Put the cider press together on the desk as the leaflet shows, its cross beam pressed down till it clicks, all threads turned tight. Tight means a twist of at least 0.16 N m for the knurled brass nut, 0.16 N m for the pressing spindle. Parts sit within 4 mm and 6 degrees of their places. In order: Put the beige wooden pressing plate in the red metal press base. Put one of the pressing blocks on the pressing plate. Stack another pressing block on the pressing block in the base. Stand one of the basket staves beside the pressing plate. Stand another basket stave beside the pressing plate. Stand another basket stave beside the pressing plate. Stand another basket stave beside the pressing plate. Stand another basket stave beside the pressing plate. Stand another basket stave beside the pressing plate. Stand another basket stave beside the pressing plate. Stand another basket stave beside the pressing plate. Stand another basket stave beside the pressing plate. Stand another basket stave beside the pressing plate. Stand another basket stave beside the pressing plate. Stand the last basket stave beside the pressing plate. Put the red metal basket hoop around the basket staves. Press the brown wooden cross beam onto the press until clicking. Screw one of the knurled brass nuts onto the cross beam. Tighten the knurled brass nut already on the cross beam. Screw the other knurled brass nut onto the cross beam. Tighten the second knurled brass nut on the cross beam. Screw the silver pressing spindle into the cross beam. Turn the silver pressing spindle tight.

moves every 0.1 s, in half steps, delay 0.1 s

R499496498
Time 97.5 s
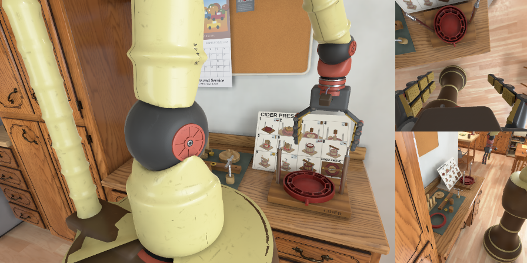C524 R587590408501600500585499447132e527446363

B501503500
B504511500
R496498500 B508521500
B512531500
B516541500
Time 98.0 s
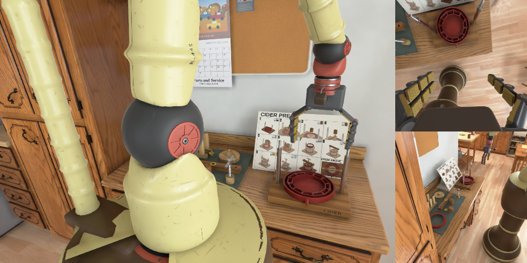C524 R583590412500600500585500447132e524446367

B520550500
B522556499
B524560499
B525563500
B525564500
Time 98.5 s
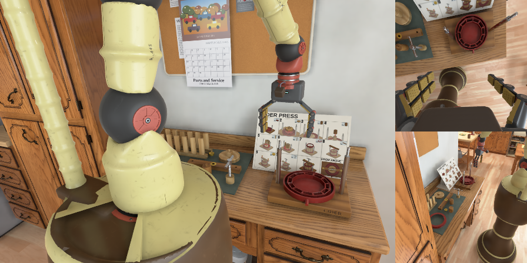C524 R565590437501600500585499447132e507446390

B524563500
B523560500
B521554500
B518547500
B515539500
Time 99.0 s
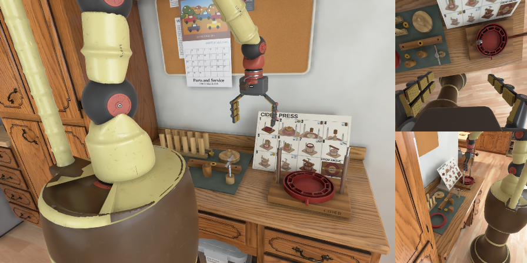C524 R545590464501600499585499447132e487446417

B511529500
B507519500
hold
hold
hold
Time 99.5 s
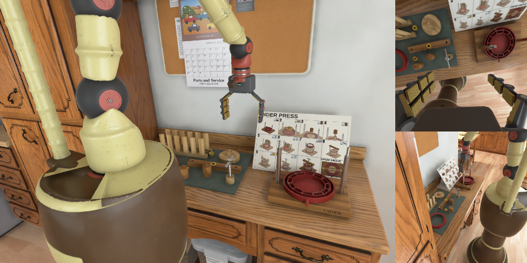C524 R538590473501600500585499447132e478446428

hold
hold
hold
hold
hold
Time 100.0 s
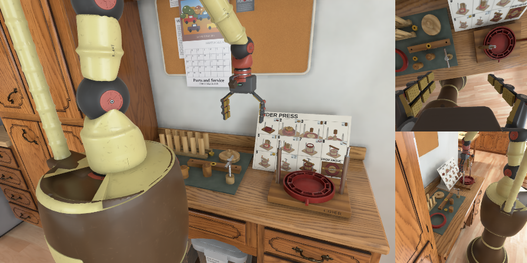C524 R538590473501600500585499447132e478446429

hold
R497496509500500500460
R495496525501500502460
R492514543501500502460
R491536556500500500500
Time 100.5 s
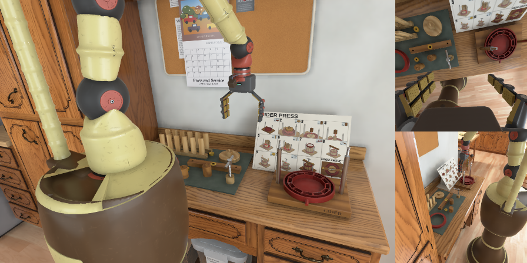C524 R538590476500600500585500447131e478447430

R488554567500500500460
R488560574502500499460
R487564575502500499460
R487564575502500499460
R487564575502500499464
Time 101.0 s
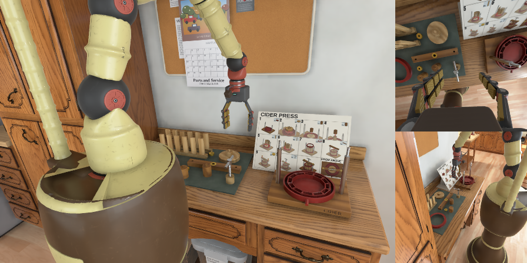C524 R535606495500600499585500447091e484457444

R488566577
R486566578
R488566577
R488564577
R488564577
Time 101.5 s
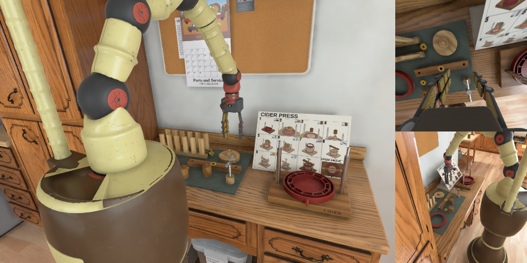C524 R532624516500600499585499447060e488474462

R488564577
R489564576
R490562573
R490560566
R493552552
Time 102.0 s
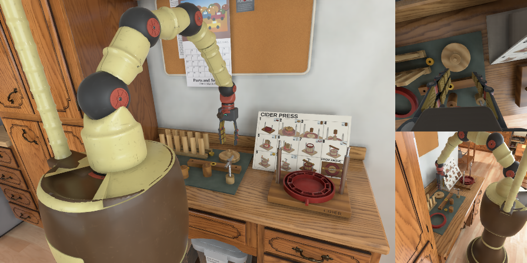C524 R529642537500600498585499447060e489493477

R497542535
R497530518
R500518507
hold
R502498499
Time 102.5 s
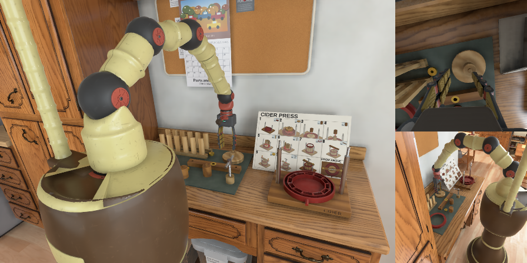C524 R528652544500600499585500447060e489506483

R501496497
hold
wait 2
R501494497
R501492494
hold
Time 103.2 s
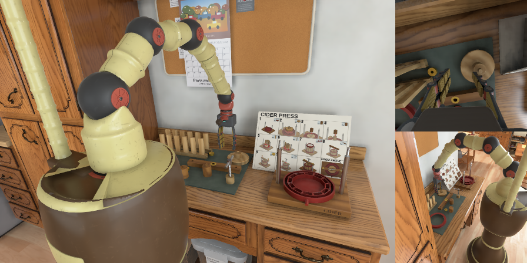C524 R528652544500600500585500447060e489506483

hold
hold
R507484496
R518474491
R536476482502498499500
R551490472
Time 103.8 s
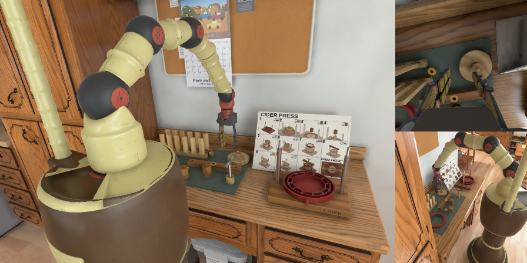C524 R530649544500600500585500447060e490504482

R554502473500496500500
R545510478
R526516485
R512514492
R502508496
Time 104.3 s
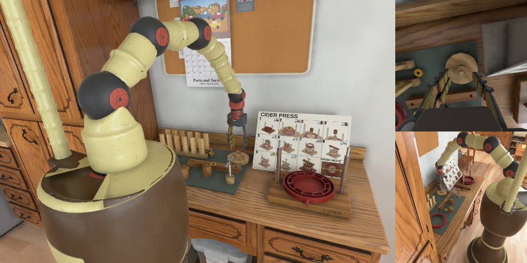C524 R541651538500600500586500449060e496506479

hold
hold
hold
hold
R497512499
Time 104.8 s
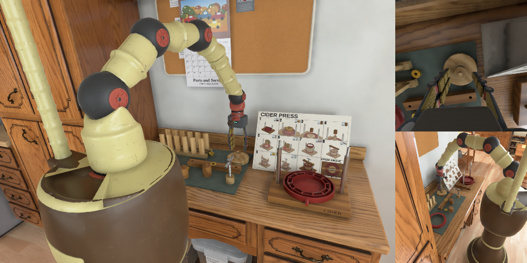C524 R542652538501600500586500449060e497507479

R494526499501500502500
R494538499
R499540498
R498532497
R500518496
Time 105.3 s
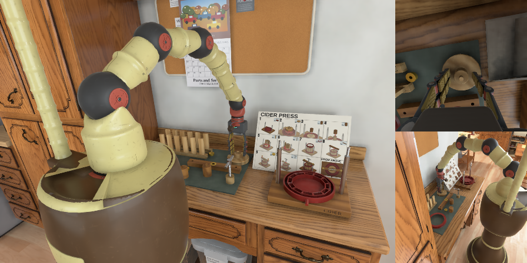C524 R541660538500600500586500449060e498514480

R501504497
hold
hold
R499496498500500500468
hold
hold
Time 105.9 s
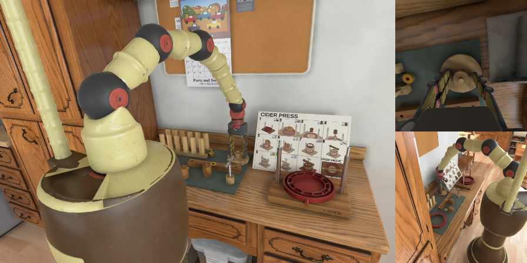C524 R541663538500600500586500449060e498516480

hold
hold
hold
hold
hold
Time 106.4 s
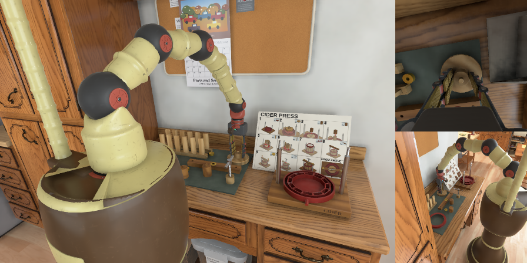C524 R541663538500600500586500449039e498516480

hold
hold
R499486498
R499468498
R501440497
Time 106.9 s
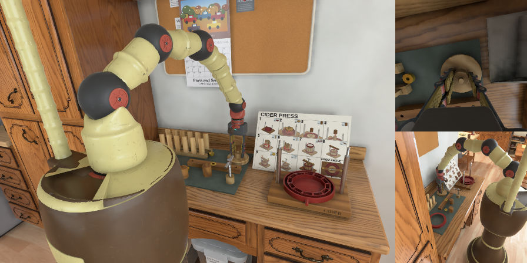C524 R541662538500600500586500449038e498515480

R501412497
R501392497
R499382498
R501382497
R504380495
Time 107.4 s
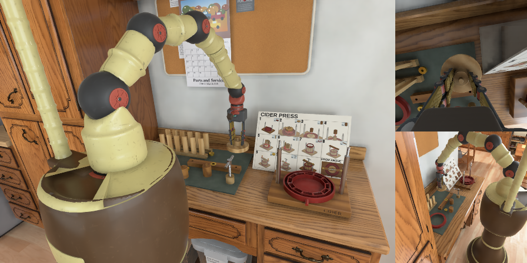C524 R541640538500600501586500449038e495498476

R511382488
R516382480
R524388468
R534394457498498501500
R545412440
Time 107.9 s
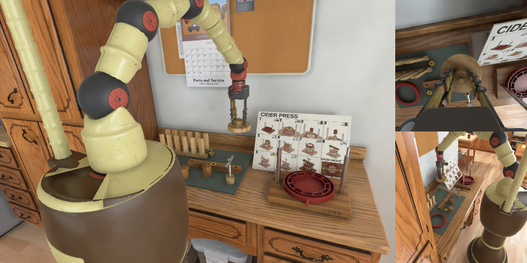C524 R544611534500600501586500449038e491478467

R558434427
R565458416
R570476412500500500500
R570486410
R569490408
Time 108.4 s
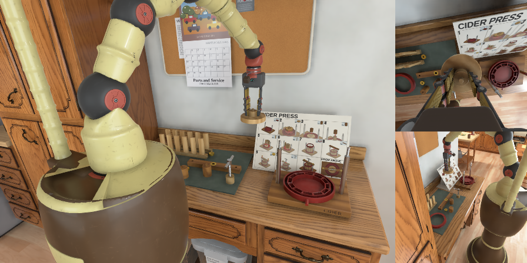C524 R559596515500600501587501450038e496469454

R569490408
R569492408
R568490409
R568490409
R569492411
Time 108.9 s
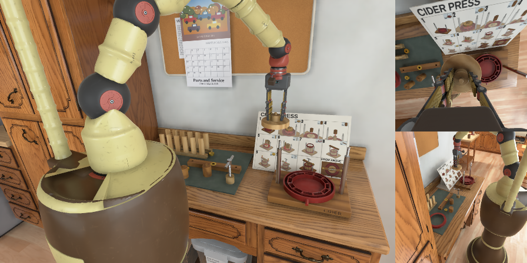C524 R578595491499600501586501450038e505468442

R567500412
R563514417
R556536424
R547562436499498498500
R535584451
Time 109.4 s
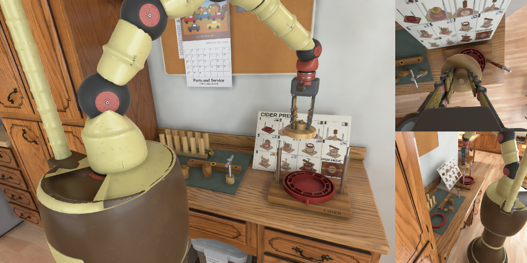C524 R596599469499600500586501450038e515473432

R523598466
R514606477
R506606487
R498606494
R496594498
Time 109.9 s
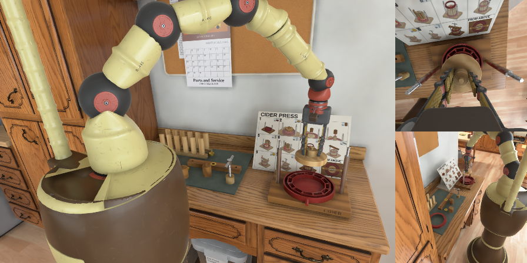C524 R604625460499600500587501451038e526491431

R494578499
R496556500
R496534500
R496516500
R497506499
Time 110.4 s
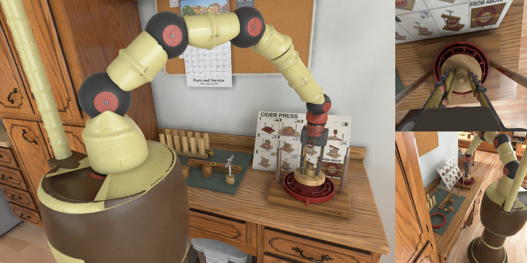C524 R603645459499600500587501451038e531504432

hold
hold
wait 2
R496496500
R493496500
R491494501
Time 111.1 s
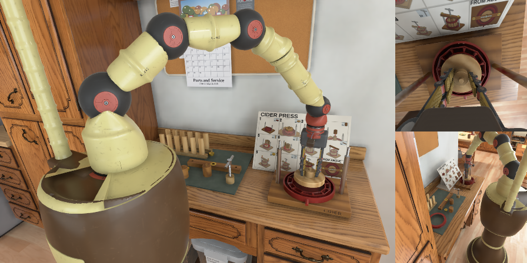C524 R603646460500600500587500451038e531505432

hold
R497494499
hold
hold
R498498497
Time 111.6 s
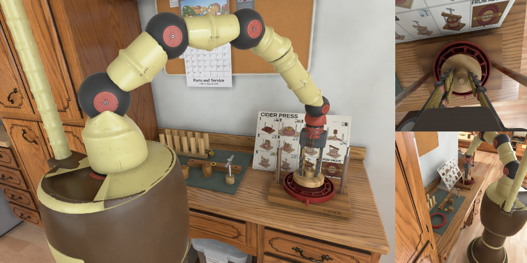C524 R603646460499600500587500451038e531505432

R496500493
R496502493501500497500
R497504495
R496506498
R497506499
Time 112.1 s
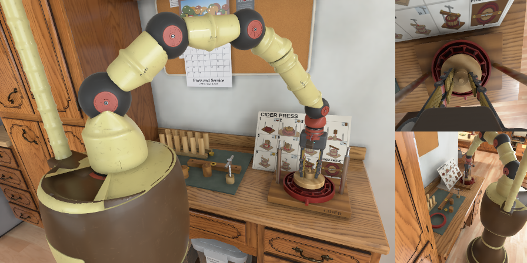C524 R603648459501600500587500451038e531505432

R497506499
R497506499
R497506499
R497506499
R497506499
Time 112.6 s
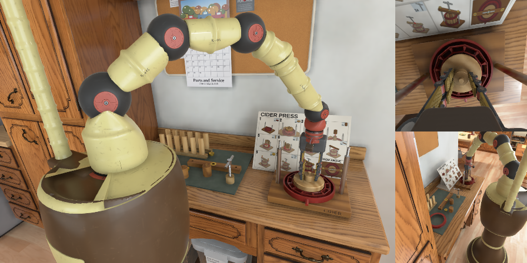C524 R603651459500600500587500451038e532508432

R497506499
R497506499
R497506499
R497508499
R497506499
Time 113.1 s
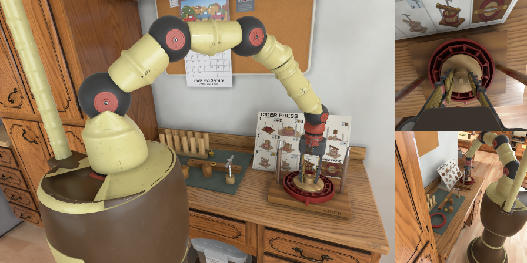C524 R603654459500600500587500451038e532510432

R496502498
R497494499
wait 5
R496496498500500500512
hold
hold
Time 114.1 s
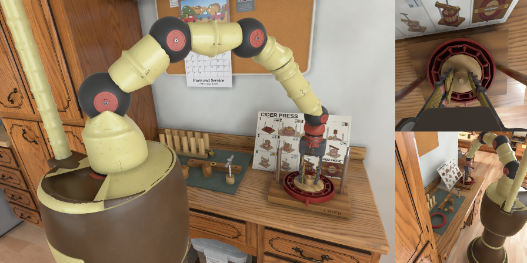C524 R603655459500600500587500451038e532511433

hold
hold
hold
R496490500
R496474500
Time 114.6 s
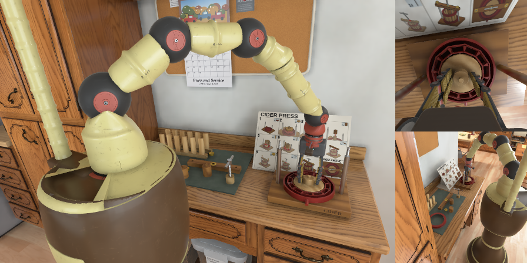C524 R603655459500600500587500451050e532511432

R497458499500500500514
R490450495
R478450488
R452460474
R430468462
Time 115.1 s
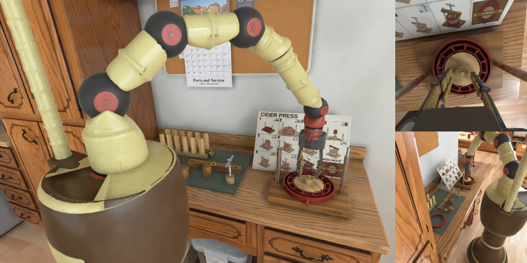C524 R601646458501600500587500451050e530502431

R412478452
R407480455
R401482468
R400482488
R396482512
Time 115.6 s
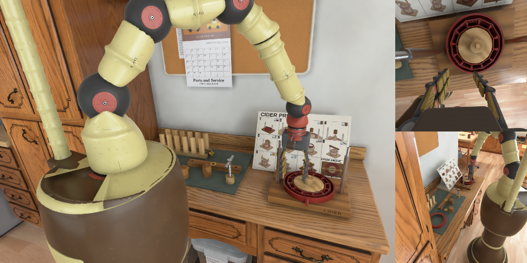C524 R582641448501600501587499451064e520486427

R398480530
R401478542
R405478552499500503500
R408480557
R413480561499498503500
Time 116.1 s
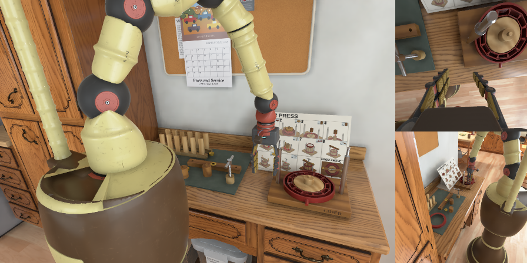C524 R553636456501600500587499451064e507475433

R416480566
R419480571
R418480572
R419482574
R419486574
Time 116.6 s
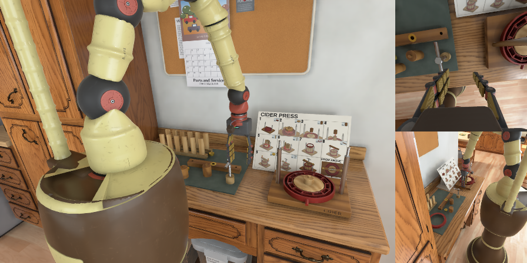C524 R531632473500600499587499452064e494469444

R422490574
R422496574
R423504573
R425516572
R431528566501498502500
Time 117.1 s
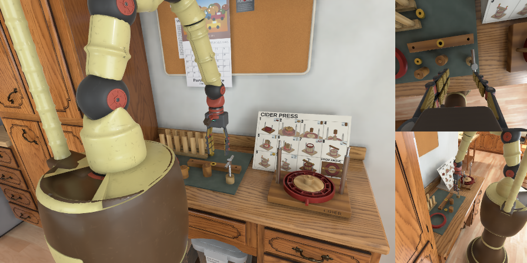C524 R510631493500600499587499452064e481468455

R441544557
R454556544
R472560527
R487552513
R495536503
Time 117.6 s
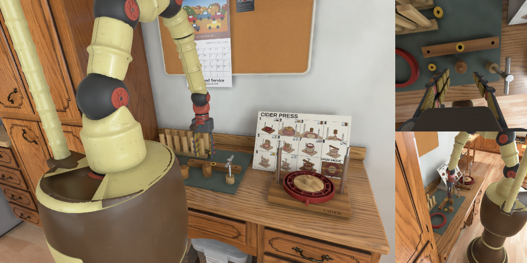C524 R497641506500600499588499452064e475478468

R498520501
hold
hold
R502496499
hold
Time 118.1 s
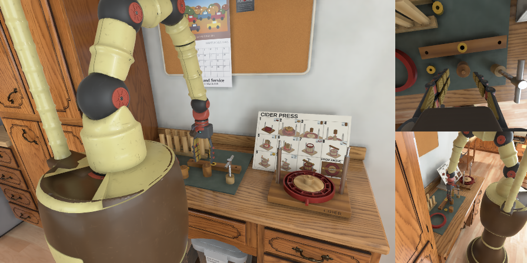C524 R495649508500600500588500452064e476483471

hold
hold
R502498496
R504498495
hold
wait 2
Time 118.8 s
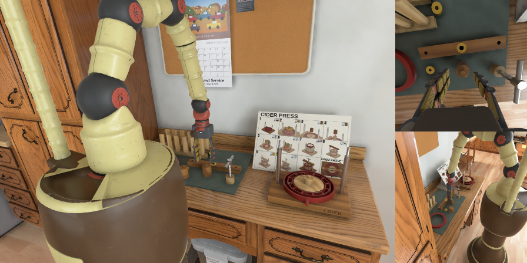C524 R496649507500600500588500452064e476483471

R509514499
R513532499502500499500
R511546498
R503550498
R501540497
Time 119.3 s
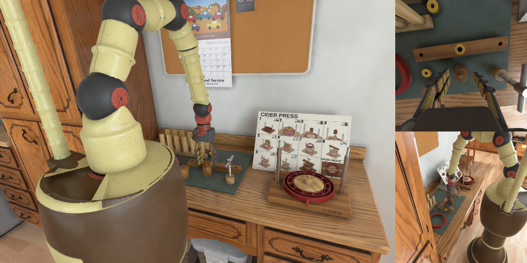C524 R498655508500600500588500452064e478489473

R500524496
R501508497
hold
hold
R501496497500500500467
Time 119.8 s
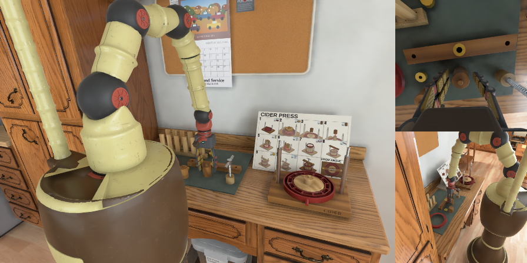C524 R498662508500600500588500452064e480494475

hold
hold
hold
hold
hold
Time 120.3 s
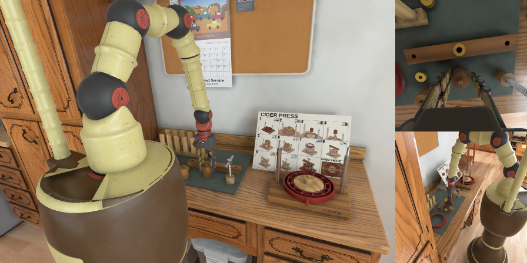C524 R498662508500600500588500452048e480494475

hold
hold
hold
hold
R501494497
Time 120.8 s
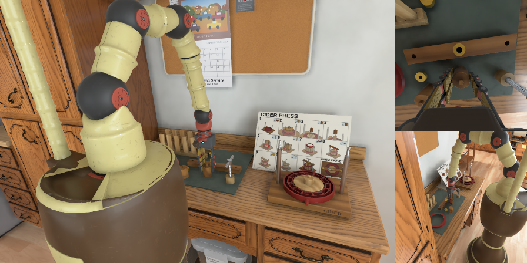C524 R498662508500600500588500452042e480494475

R501478497
R501458497
R502430496
R505410492
R514398484
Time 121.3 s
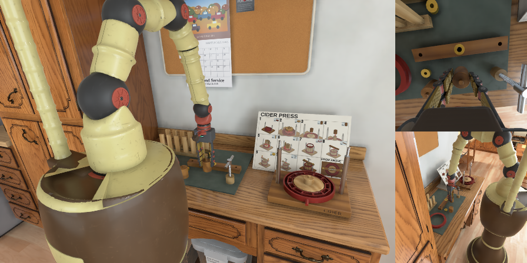C524 R498652507500600501588500452042e478487472

R523396476
R537402465
R549414454
R559432441
R568448432
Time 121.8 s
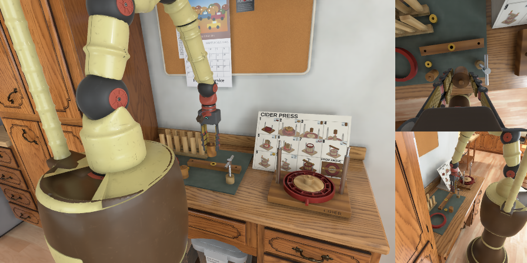C524 R507627499500600501588500452042e477468458

R574466426
R578478421
R582490421499502498500
R582498421
R580506420
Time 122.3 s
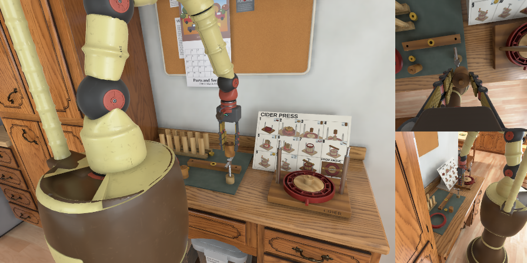C524 R527621479500600501588501452042e485462444

R581510422
R582512424
R586512426
R588512429499502498500
R591512434
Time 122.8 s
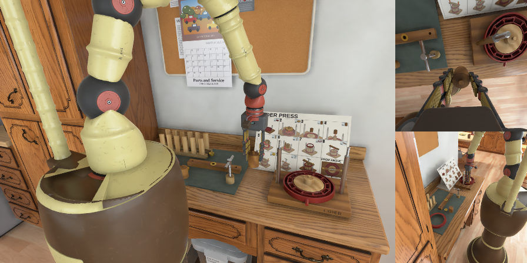C524 R546624461499600501588501452042e499466433

R594512442
R597514452
R602514466
R603512483
R602510511
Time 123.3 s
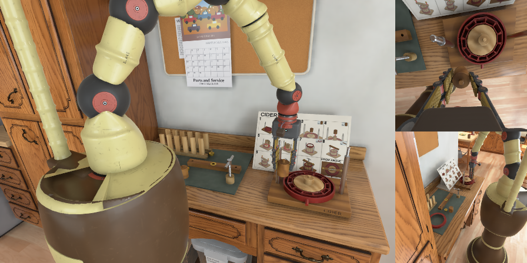C524 R575628447499600500587501451042e513475425

R599508532
R592510543
R581512545
R562518537
R540524525
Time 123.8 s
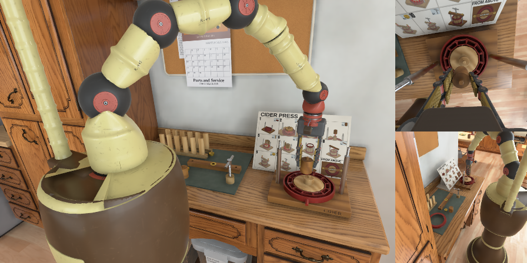C524 R599632456499600499587500451042e525490429

R519524511
R505518504
R497510499502502499500
R494504499
hold
